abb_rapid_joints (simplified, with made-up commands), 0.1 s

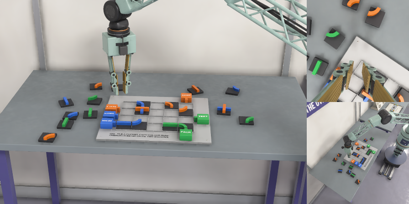R joints 36 64 55 0 60 28, 869 -607 84, 0 0 -100, -90 -44 0, 28. Torso joints 164. Base. Camera 593 1169 926, 7 -89 -45, -100 -8 0
MoveAbsJ [35.9,64.2,55.3,0.1,60.5,27.9], v10, fine, tool0;
g_MoveTo 27.7;
Set_torso [164.4];
Set_base [0.0,0.0,0.0];

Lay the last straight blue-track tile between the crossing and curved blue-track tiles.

MoveAbsJ [35.8,64.3,55.0,0.0,60.8,28.0], v300, fine, tool0;
Set_base [48.3,0.1,0.0];
